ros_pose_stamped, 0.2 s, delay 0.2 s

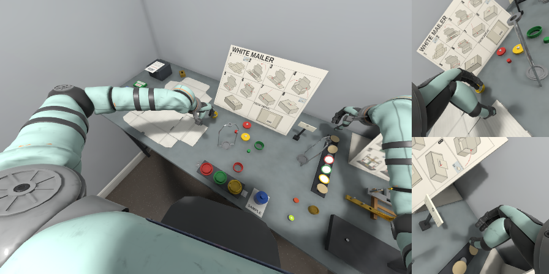R 599 -366 130, 0 0 -100, 100 -3 0, 24, tips 12 21 104, 17 58 105, 3 58 105. L 507 155 102, 0 0 -100, -89 45 0, 53, tips 13 -6 104, 17 -72 105, 3 -72 105. Base. Head 17 52. Camera 119 21 595, 51 18 -84, 29 -96 -3
right_pose: {position: {x: 0.5987, y: -0.3661, z: 0.1297}, orientation: {x: -0.716, y: -0.698, z: -0.001, w: 0.002}}
right_gripper: {position: 0.0244}
right_thumb: {thumb_x: 0.0122, thumb_y: 0.0206, thumb_z: 0.1040}
right_index: {index_x: 0.0174, index_y: 0.0576, index_z: 0.1055}
right_middle: {middle_x: 0.0031, middle_y: 0.0575, middle_z: 0.1051}
left_pose: {position: {x: 0.5066, y: 0.1552, z: 0.1023}, orientation: {x: -0.523, y: 0.852, z: 0.000, w: 0.002}}
left_gripper: {position: 0.0528}
left_thumb: {thumb_x: 0.0125, thumb_y: -0.0065, thumb_z: 0.1044}
left_index: {index_x: 0.0175, index_y: -0.0716, index_z: 0.1053}
left_middle: {middle_x: 0.0031, middle_y: -0.0723, middle_z: 0.1052}
base: {forward: 0.0000, left: 0.0000, turn_left: 0.000}
head: {pan: 0.299, tilt: 0.901}

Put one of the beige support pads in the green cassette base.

right_pose: {position: {x: 0.6020, y: -0.3907, z: 0.1172}, orientation: {x: -0.679, y: -0.735, z: 0.000, w: -0.001}}
right_gripper: {position: 0.0246}
right_thumb: {thumb_x: 0.0122, thumb_y: 0.0198, thumb_z: 0.1040}
right_index: {index_x: 0.0174, index_y: 0.0580, index_z: 0.1055}
right_middle: {middle_x: 0.0031, middle_y: 0.0576, middle_z: 0.1051}
left_pose: {position: {x: 0.5066, y: 0.1556, z: 0.1023}, orientation: {x: -0.523, y: 0.852, z: 0.001, w: 0.002}}
left_gripper: {position: 0.0533}
left_thumb: {thumb_x: 0.0130, thumb_y: -0.0060, thumb_z: 0.1043}
left_index: {index_x: 0.0174, index_y: -0.0718, index_z: 0.1053}
left_middle: {middle_x: 0.0032, middle_y: -0.0726, middle_z: 0.1052}
base: {forward: -0.0001, left: 0.0000, turn_left: 0.000}
